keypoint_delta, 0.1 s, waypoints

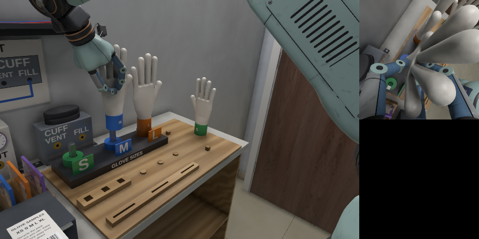R -161 196 628, 30 85 42, 81 1 -59, 17, tips 0 -30 147, 8 5 144, -7 6 145. Camera 424, 3 40 92, 100 -7 0

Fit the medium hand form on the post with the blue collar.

R482502522514508475488507489t500516495i500490497m502488496
